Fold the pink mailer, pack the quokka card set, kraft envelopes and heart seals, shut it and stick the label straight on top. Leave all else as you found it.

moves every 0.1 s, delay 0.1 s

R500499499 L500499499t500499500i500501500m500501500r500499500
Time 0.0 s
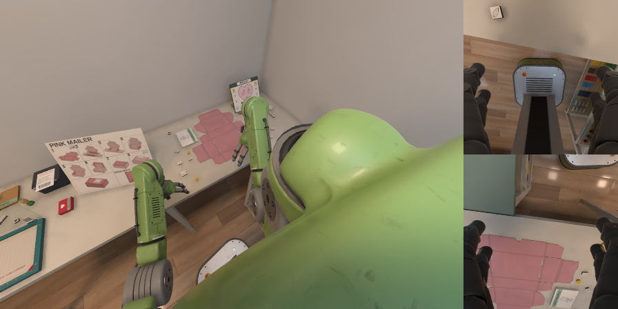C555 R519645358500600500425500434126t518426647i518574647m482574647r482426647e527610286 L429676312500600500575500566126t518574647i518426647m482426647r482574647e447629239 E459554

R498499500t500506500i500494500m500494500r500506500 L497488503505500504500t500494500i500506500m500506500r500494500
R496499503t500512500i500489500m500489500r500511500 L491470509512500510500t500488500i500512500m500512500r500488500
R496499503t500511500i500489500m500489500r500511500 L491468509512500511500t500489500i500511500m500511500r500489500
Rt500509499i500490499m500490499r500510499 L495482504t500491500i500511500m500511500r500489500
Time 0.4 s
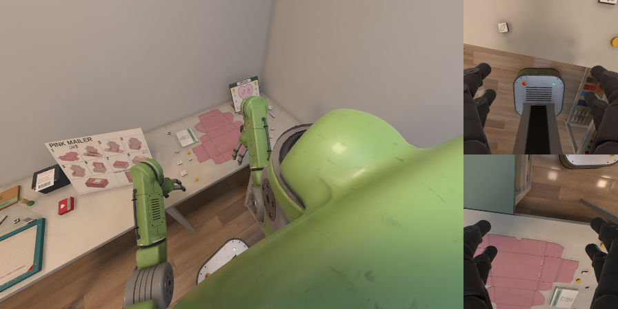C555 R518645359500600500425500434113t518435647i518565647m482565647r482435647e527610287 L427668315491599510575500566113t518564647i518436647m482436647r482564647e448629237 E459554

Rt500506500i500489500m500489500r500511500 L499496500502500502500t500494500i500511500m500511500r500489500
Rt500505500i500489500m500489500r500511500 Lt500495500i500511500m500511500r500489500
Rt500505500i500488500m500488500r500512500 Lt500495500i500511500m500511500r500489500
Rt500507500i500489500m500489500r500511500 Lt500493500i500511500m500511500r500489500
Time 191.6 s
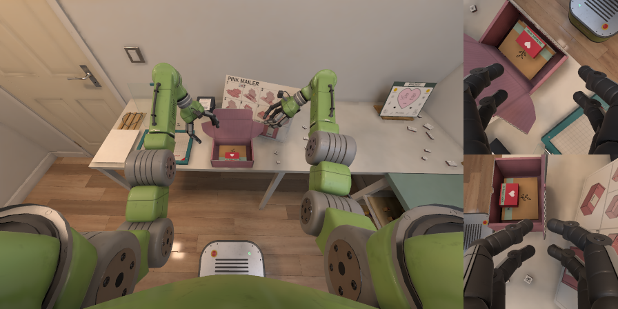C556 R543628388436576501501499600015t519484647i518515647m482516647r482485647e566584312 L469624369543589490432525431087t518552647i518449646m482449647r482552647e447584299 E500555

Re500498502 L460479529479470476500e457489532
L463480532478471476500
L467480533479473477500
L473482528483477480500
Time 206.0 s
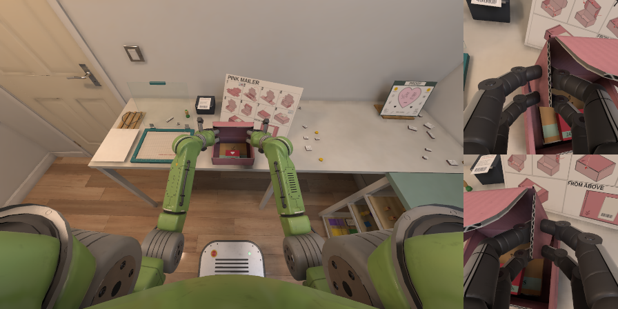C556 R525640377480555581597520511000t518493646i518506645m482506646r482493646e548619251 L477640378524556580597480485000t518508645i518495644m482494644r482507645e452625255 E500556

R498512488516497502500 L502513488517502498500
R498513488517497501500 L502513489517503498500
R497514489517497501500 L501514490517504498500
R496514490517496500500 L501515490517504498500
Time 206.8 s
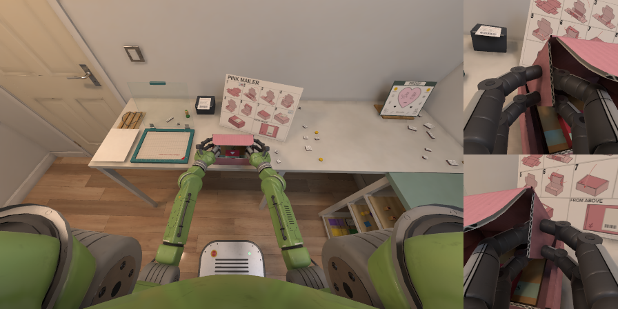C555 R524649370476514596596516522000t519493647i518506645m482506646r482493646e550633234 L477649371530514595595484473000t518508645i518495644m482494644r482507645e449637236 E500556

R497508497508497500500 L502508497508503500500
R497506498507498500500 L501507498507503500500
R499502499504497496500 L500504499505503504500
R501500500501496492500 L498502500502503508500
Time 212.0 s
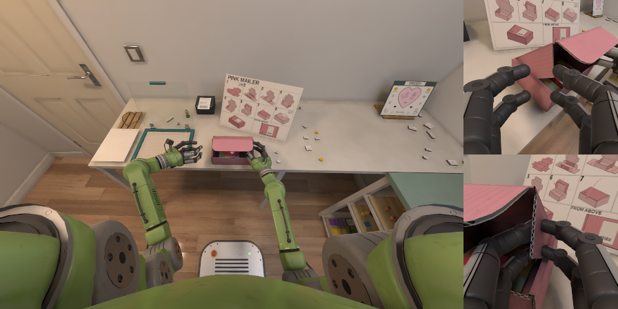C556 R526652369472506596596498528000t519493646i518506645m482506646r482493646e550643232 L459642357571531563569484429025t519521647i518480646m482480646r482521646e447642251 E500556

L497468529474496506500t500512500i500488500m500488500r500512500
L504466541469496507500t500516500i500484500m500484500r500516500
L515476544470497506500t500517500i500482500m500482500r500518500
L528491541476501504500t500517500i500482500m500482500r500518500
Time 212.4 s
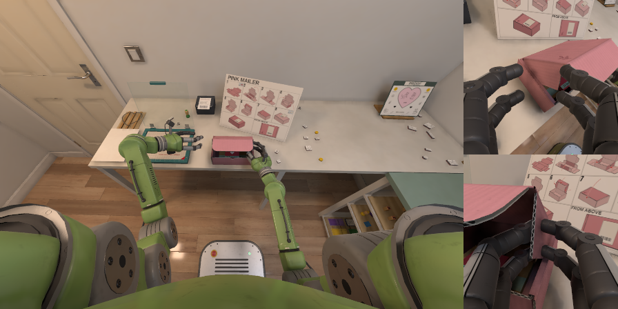C555 R526652369472506596596498528000t519493646i518506645m482506646r482493646e550643233 L459634368567553552573469439048t519533647i518469646m482469646r482531647e441635270 E500556

L537503537482504502500t500516500i500483500m500483500r500517500
L541512534485506500500
L542514534486506499500
L542515534486506499500
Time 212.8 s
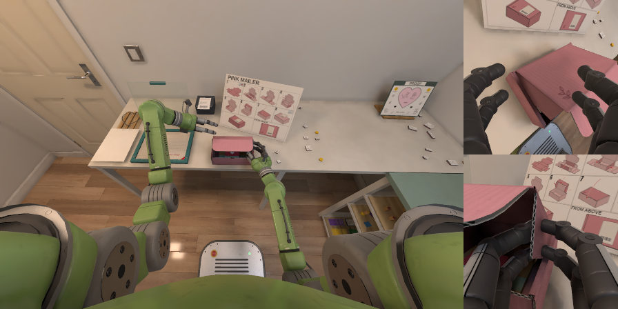C556 R526652369472506596596498528000t519493646i518506645m482506646r482493646e550642232 L472634383566568531571455447088t519553647i518448647m482448647r482552647e442622294 E500556

Ri500472484r500535474 L541516531487506499500
L538519522490505500500
L535523513494503500500
L530526502497501500500
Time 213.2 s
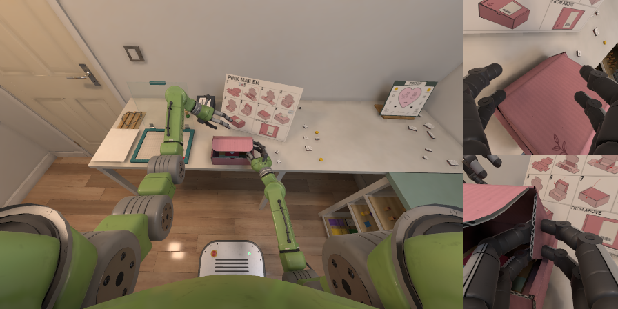C556 R526652369472506596596498528000t519493646i518506645m482506646r482493646e550642231 L489641395569572511566444450091t519554647i518447647m482447646r482553647e448607312 E500556

L524526495
L514523490
L506518488
L501509492
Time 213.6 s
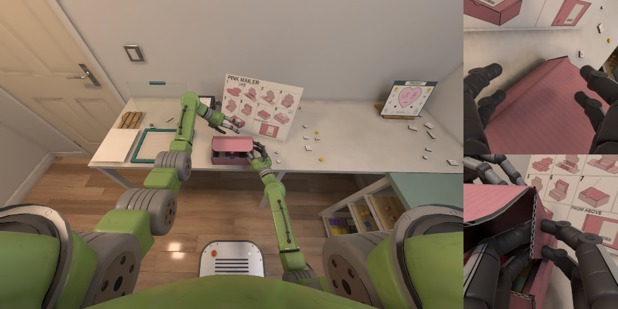C556 R525652369472506596596498528000t519493646i518506645m482506646r482493646e550642231 L499651394569572508566443451091t519554647i518446647m482447646r482553647e453608312 E500556

hold
L499500499
hold
hold
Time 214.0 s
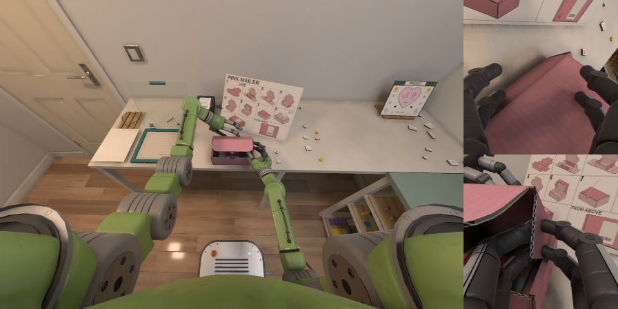C556 R526652369472506596596498528000t519493646i518506645m482506646r482493646e550642232 L500653393569572509566443451091t519554647i518446647m482447646r482553647e453610310 E500556

L500499499
Rt500513493i500485493m500485493r500520489
Rt500499500i500499500m500499500r500501500
Ri500501500m500501500r500499500
Rt500499500i500501500m500501500r500499500
Rt500499499i500502499m500502499r500499499
Rt500498499i500502500m500502500r500499499
Rt500492499i500509500m500510500r500492499
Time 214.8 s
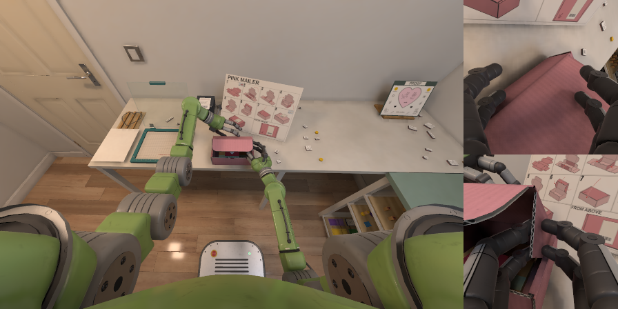C556 R526652369472507596596498528002t519490647i518508646m482508646r482490647e550642232 L499653393569572509566443451091t519554647i518446647m482447646r482553647e453610310 E500556

Rt500489501i500512501m500512501r500489500
Rt500492501
hold
hold
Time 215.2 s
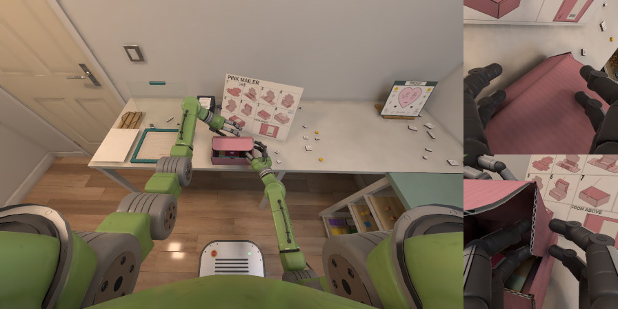C556 R526652368472507596596498529022t519480647i518519646m482519647r482481646e550642231 L499653393569572509566443451091t519554647i518446647m482447646r482554647e453610310 E500556

Rt500499500 Lr500501500
hold
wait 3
R501498492501499500500
R502496479501497500500
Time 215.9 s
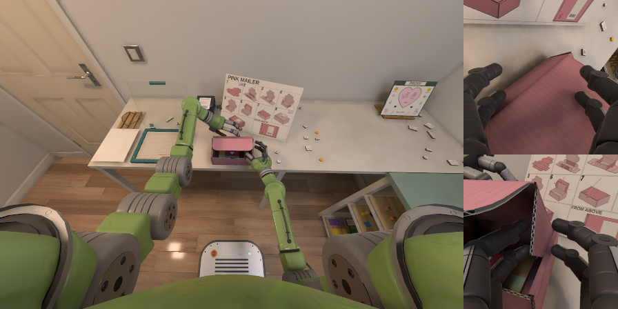C556 R526652368472506596596498529026t519479647i518521647m482521647r482479647e550642231 L499653393569572508566443451091t519554647i518446647m482447646r482554647e453610310 E500556

R503495467498497500500
R503493462495498499500
R501492465491500498500
R499492473487503497500
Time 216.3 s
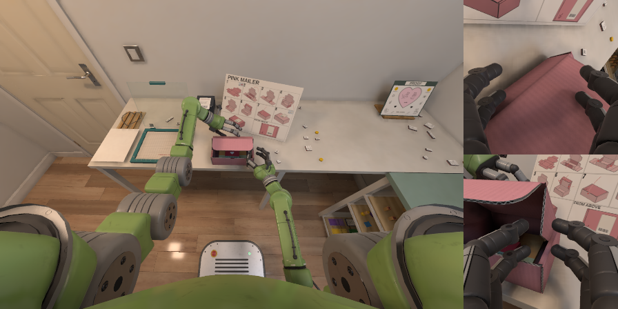C556 R527650355468511594595498532026t519479647i518521647m482521647r482479647e550640221 L499653393569572508566442451091t519554647i518446647m482447646r482554647e453610310 E500556

R499492479485506497500
R498492482485507497500
R491487482481507496500
R483480483477508495500
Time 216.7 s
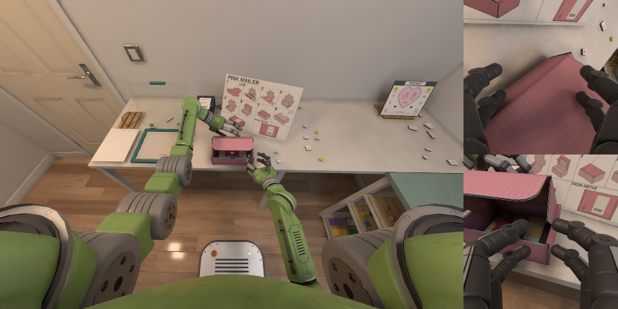C556 R526648347476533591597500525026t519479647i518521647m482521647r482479647e554632213 L499653393569572508566442451091t519554647i518446647m482447646r482555647e453610311 E500556

R476473485476508495500 Lr500499500
R468470488478506496500
R472476492484503497500
R485488495492501499500
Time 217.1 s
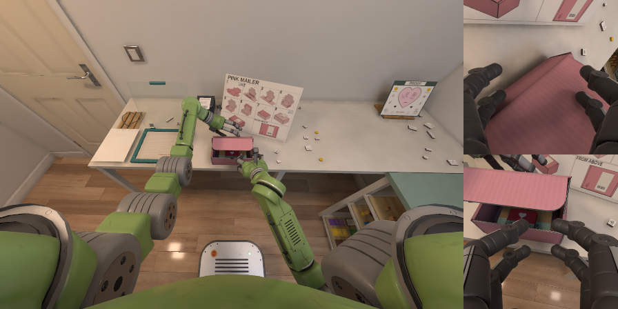C556 R515638341487560579599500516026t519479647i518521647m482521647r482479647e558629226 L499653393569572508566443451091t519554647i518446647m482447646r482554647e453610311 E500556

R496497498497500500500
R499500498
Lr500499500
hold
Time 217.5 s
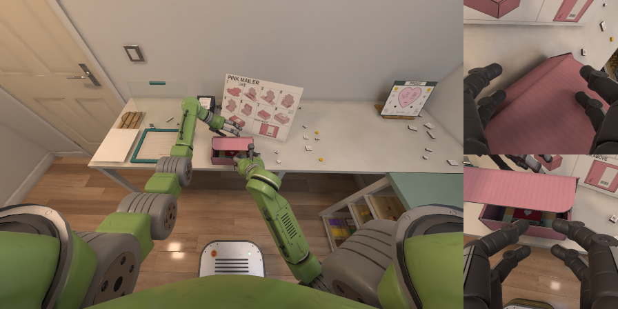C556 R513636340488564576599500516026t519479647i518521647m482521647r482479647e556628231 L499653393569572509566443451091t519554647i518446647m482447646r482554647e453610310 E500556

hold
R489498507t500504500i500497500m500496500r500503500
R479496514t500506500i500491500m500495500r500509500
R474495518i500495500m500495500r500507500
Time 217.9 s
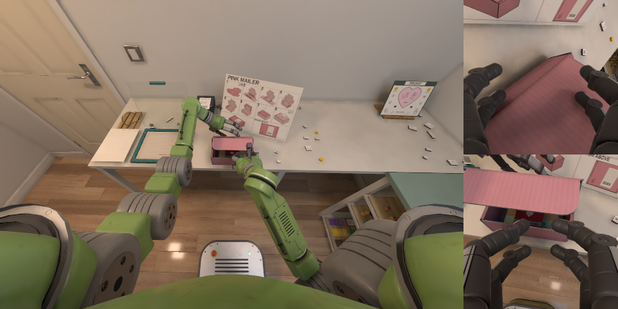C556 R511636342488564576599500516022t519481647i518520647m482519647r482480647e556628233 L499653393569572509566443451091t519554647i518446647m482447646r482554647e453610310 E500556

R476496517t500506500i500495500m500495500r500505500
R479498515t500505500i500496500m500495500r500504500
R483501513t500506498i500490497m500491497r500509497 Lr500499500
R489506510t500501500i500498500m500498500r500502500
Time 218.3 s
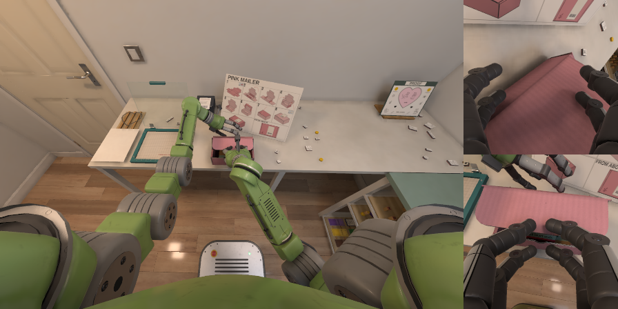C556 R501635349488564576599500516008t519488647i518513647m482513647r482488647e549628243 L499653393569572508566443451091t519554647i518446647m482447646r482554646e453610310 E500556

R494510507 L499499498500499499500
R498511505i500502501m500502501 L498499498499499499500
R500511503 Lr500499500
R500513502i500502501 L499499499500500500500
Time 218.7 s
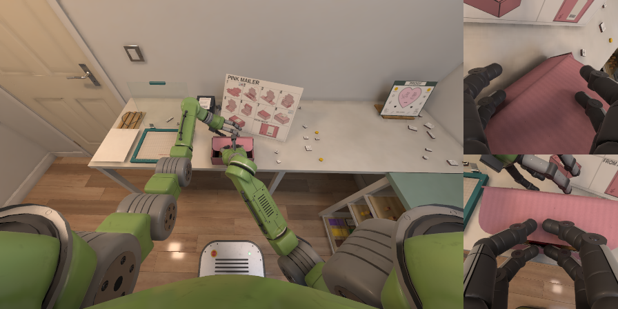C556 R499639353488564576599500516005t519489647i518510646m482511647r482489646e547629247 L499653393570571509566442452091t519554647i518446647m482447646r482554646e453611310 E500556

R500517502 L500500499501501501500r500500501
R501519503 L501500498502502501500r500501500
R501517505 L501499497502502501500
R500517506 L501500497503502502500
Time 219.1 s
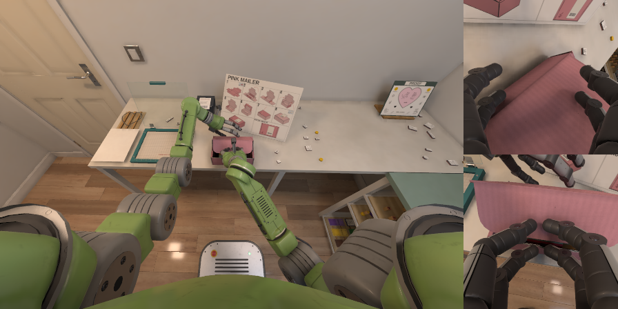C556 R499646354488564576599500516005t519489647i518510646m482511646r482489647e548630246 L499653392569572509565443450091t519554647i518446647m482447646r482554647e453611310 E500556

R500517506i500503502 L501500497503503503500
R500516506 L501501497504504504500
R500513505i500504502 L501501497504504504500
R500510502 L501502496503504504500
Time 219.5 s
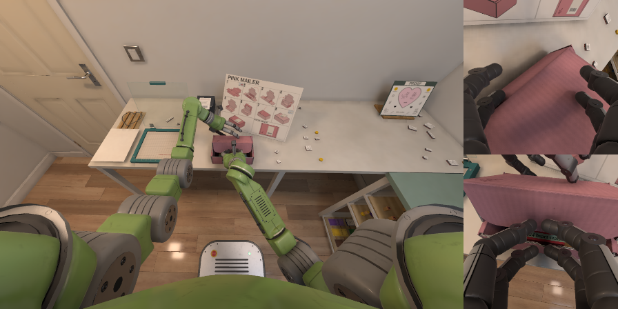C556 R499652357488564576599500516004t519489647i518509646m482511646r482489647e548632246 L499654392566574509565448445091t519554647i518446647m482446646r482554646e453612309 E500556

R500508498i500506503 L501502496503504505500r500499500
R500507496 L501502496503504505500
R500507495 L501503495503504505500
R500507494i500507503 L501503495503504505500
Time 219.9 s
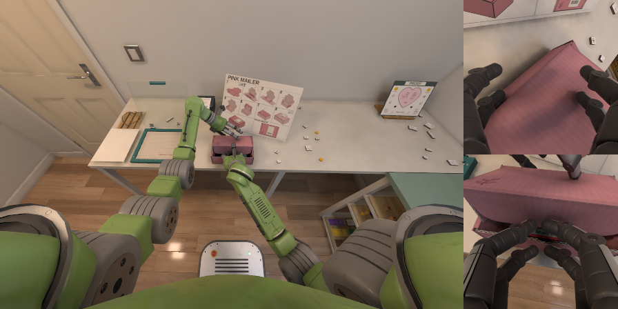C556 R499656356488564576599500516004t519489647i518509646m482511646r482489647e548632245 L500654391562578509565455439091t519554647i518446647m482446646r482554646e455612309 E500556

R500507494 L501503496502503505500r500499501
R500506494i500507503 L501504496502503505500
R500505494i500507502 L502504496503504506500
Ri500507502
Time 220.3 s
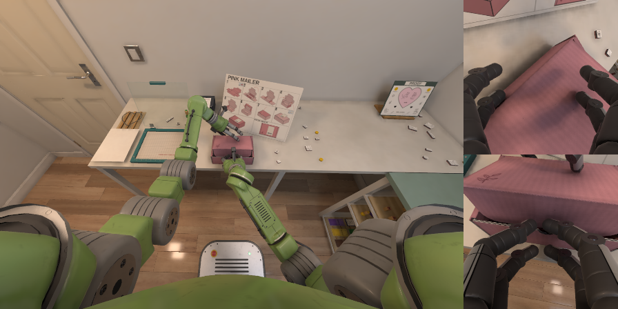C556 R499659353488564576599500516006t519489647i518510647m482511646r482489647e550633243 L500655390558581509566461436091t519554647i518446647m482446646r482554647e456612308 E500556

hold
hold
R503493490i500505501 L500503497501502503500
R508486480500501500500 L501504497502503505500
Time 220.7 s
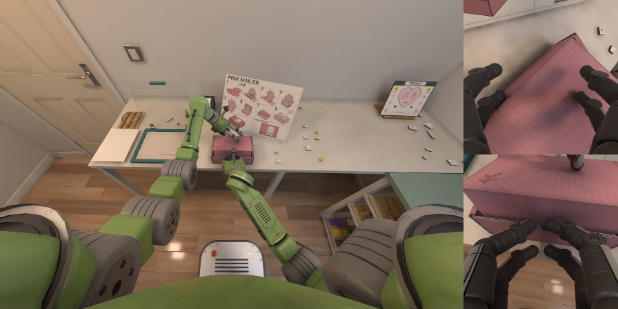C556 R499660352488564576599500516008t519489647i518512647m482511646r482489647e550633243 L500655390556582509565463434091t519554647i518446647m482446646r482554647e457612308 E500556

R521478479496501500500i500501500 L502503497503503506500
R534473487491502500500i500496499 L502503496503503506500r500498500
R541474504482504499500i500495498 L501503496502503507500r500498500
R542479520473506498500 L501504497502503507500
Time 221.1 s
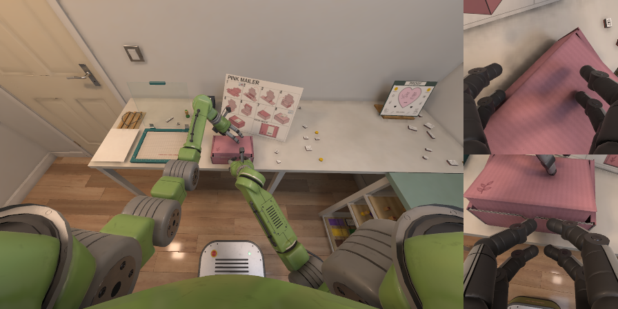C556 R509651346489571570599501514009t519489647i518514648m482511646r482489647e553630238 L500656389550586509565470430091t519554647i518446647m482446646r482554647e458612308 E500556

R540481530468507497500 L501504499502503506500
R540482533467507497500i500499500e482465584 L501505500501502506500
R539482531469506497500e491459581 L500504499501502506500r500497500e506501501
R538483529471506498500e498451576 L501503498502502506500e503504500
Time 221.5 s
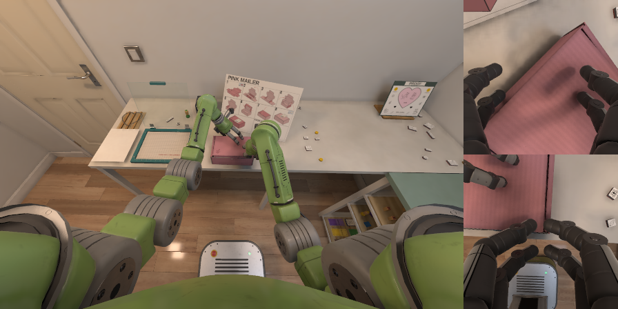C556 R526646357497594534600502503006t519489647i518511647m482511646r482489647e544620262 L501658389543590509565476428091t519554647i518446647m482446646r482557646e461612308 E500556

R529488519478505498500 L501505497502502506500r500494501
R514492508489502499500 L501506497501501505500r500494501
R503499499 L500508497501501504500r500493501
R499500498500500499500
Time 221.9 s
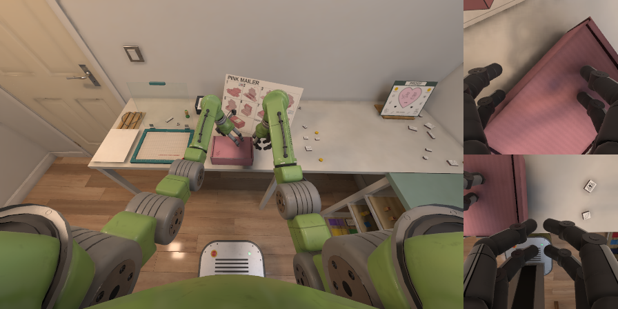C556 R535642363499600509600501498006t519489647i518511647m482511646r482489647e544604284 L501660388537593509565481426091t519554647i518446647m482446646r482556646e463613307 E500556

R499500499 Lr500493502
Lr500493502
hold
Lr500492502
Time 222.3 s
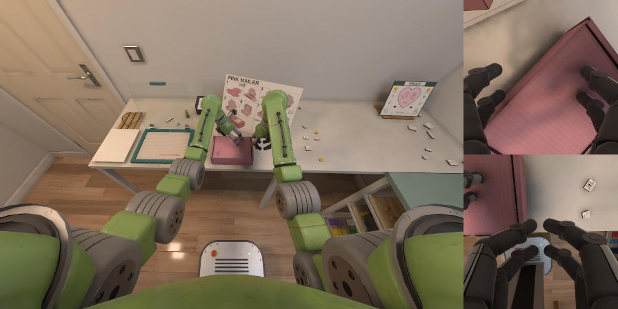C556 R535642363500600509600500498006t519489647i518511647m482511646r482489647e544604285 L501659389536593509565482426091t519554647i518446647m482446646r482556646e463612308 E500556

Rt500498500i500503500m500503500r500497500 L499504498t500498500i500503500m500503500r500493501
Rt500492500i500508500m500508500r500491500 L499495499501500501500t500492500i500508500m500509500r500489501
Rt500490500i500511500m500510500r500490500 L499484501t500489500i500512500m500513500r500487500
Ri500508500r500492500 L499475503t500491500i500512500m500513500r500488500
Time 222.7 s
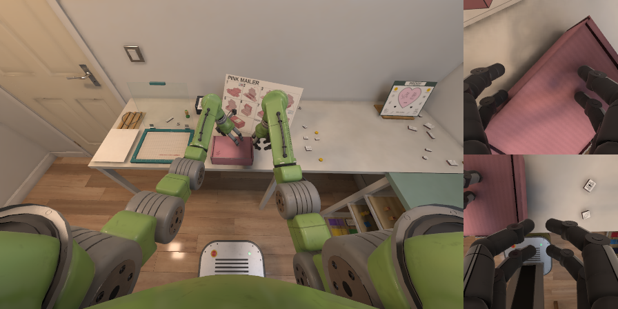C556 R535642363500600509600500498016t519483647i518516647m482516646r482484647e544604285 L501658389536593508565481426081t519549647i518452647m482452646r482550647e463612308 E500556

L495472504503502501500t500495500i500512500m500512500r500488500
L479473513510508511500t500496500i500512500m500512500r500488500
L462474523519515521500t500495500i500512500m500512500r500488500
L453476528525519526500t500492500i500512500m500512500r500488500
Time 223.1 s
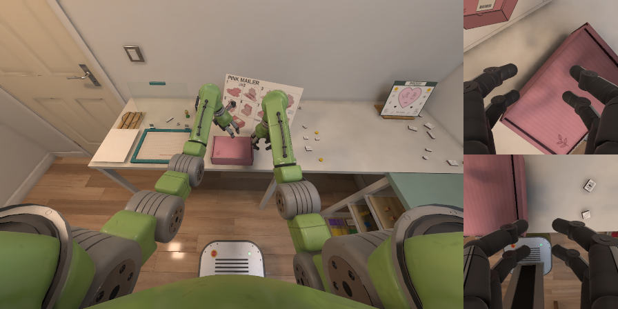C556 R535642363500600509600500498027t519478647i518522647m482522647r482478647e544604284 L495648394528595515560495420058t519541647i518466647m482467646r482535647e463608310 E500556

L449481529527520527500t500488500i500512500m500511500r500488500
L447485530530520526500t500488500i500505500m500505500r500493500
L446488530532520523500t500487500i500505500m500504500r500495500
L445491530535520521500t500497499i500506499m500505499r500495499
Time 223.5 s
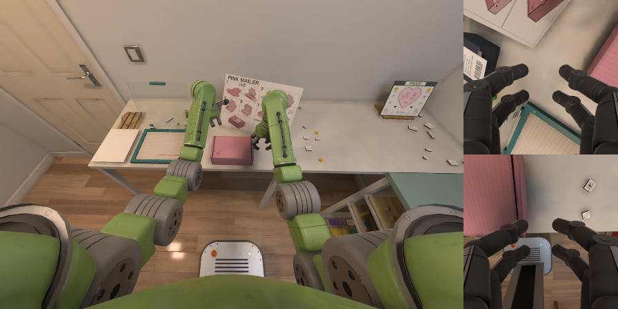C556 R535642363500600509600500498027t519478647i518522647m482522647r482478647e544604284 L474640407504588548529545416033t519527647i518477647m482478647r482523647e461612307 E500556

L448494528534519519500t500491497i500518495m500518495r500482495
L466496517523512512500t500498499i500502499m500502499r500498499
L486498506510505505500t500491498i500508497m500508497r500492497
Lt500501502i500491503m500492503r500507503
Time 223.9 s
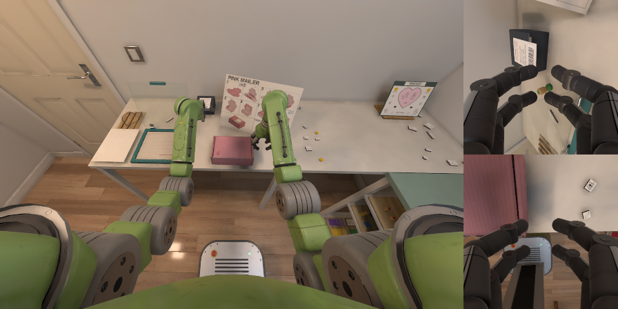C556 R536642363500600509600500498027t519478647i518522647m482522647r482478647e544604285 L457637417501565576500576435016t519519645i518487644m482487644r482514644e453624298 E500556

Li500493502r500506502
hold
Lt500501500
R500499498
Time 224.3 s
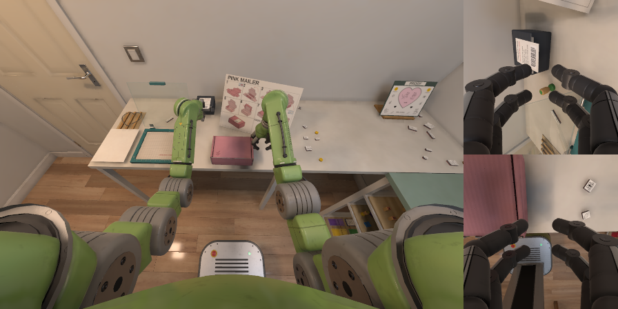C556 R535642363500600509600500498027t519478647i518522647m482522647r482478647e544604284 L457637418501564577499577436023t519520647i518481646m482481647r482519646e453624297 E500556

L499500498
R501499498
hold
hold
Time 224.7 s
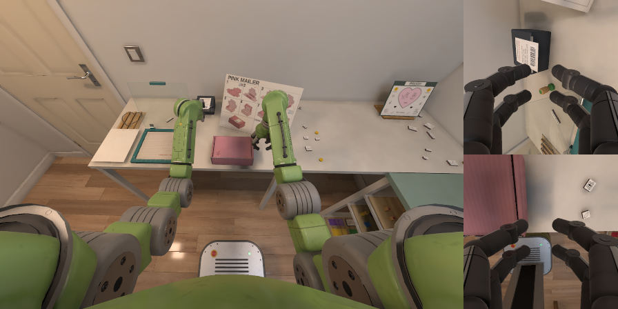C556 R536642363500600509600500498027t519478647i518522647m482522647r482478647e544604284 L457637417501564577499577436024t519520647i518480646m482481647r482520646e453625297 E500556

hold
B503500500
B513500499
B524500497
B531500496
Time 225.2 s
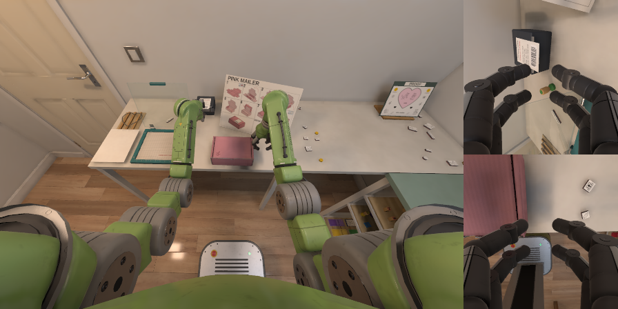C555 R536641363500600509600500498027t519478647i518522647m482522647r482478647e544605286 L457637418501564577499577436024t519520647i518480646m482481647r482520646e453625299 E500556

B529500497
B520500498
L500496496
hold
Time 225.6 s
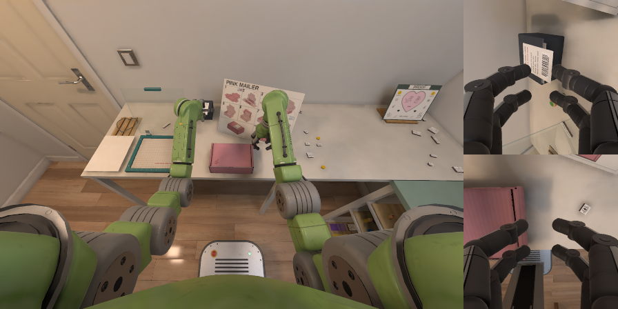C556 R536643362500600508600500498027t519478647i518522647m482522647r482478647e544604282 L457639417501565576499576435024t519520647i518480646m482481647r482520646e453624294 E500556

hold
hold
R500502503
hold
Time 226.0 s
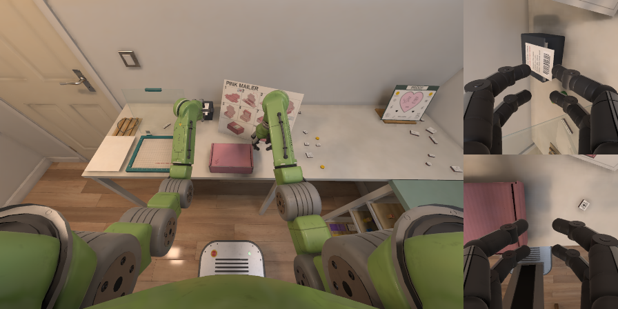C555 R536641363500600510600500498027t519478647i518522647m482522647r482478647e544605286 L457636418501563577499577437024t519520647i518480646m482481647r482520646e453625299 E500556

hold
hold
hold
hold
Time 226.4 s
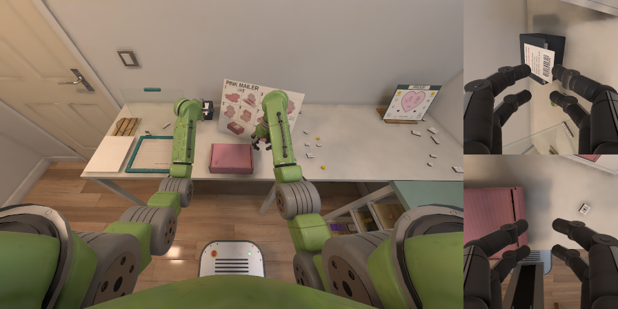C556 R536642362500600508600500498027t519478647i518522647m482522647r482478647e544604283 L457638417501564577499577436024t519520647i518480646m482481647r482520646e453624296 E500556

L496519505510500500500
L491540515519500500500
L488551518523500500500
L489543519523500500500
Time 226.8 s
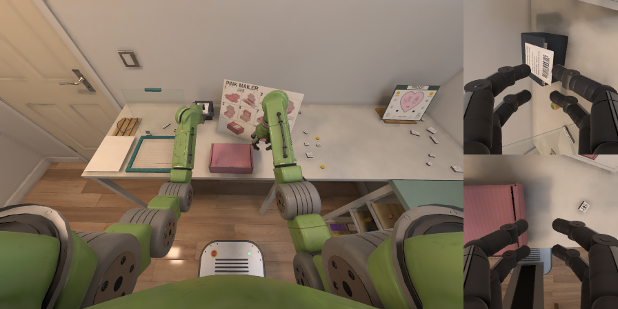C556 R536641363500600509600500498027t519478647i518522647m482522647r482478647e544605285 L455645421501554584499584446024t519520647i518480646m482480647r482520646e452629293 E500556

L493533518517500500500
L496520518512500500500
L498508518
L499504516
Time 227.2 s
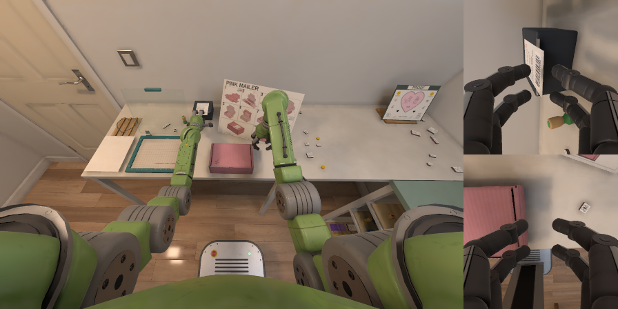C556 R536642362500600509600500498027t519478647i518522647m482522647r482478647e544605284 L452658429501533594499594467024t519520647i518480646m482480647r482520646e451630293 E500556

L500499510
L500499503
hold
hold
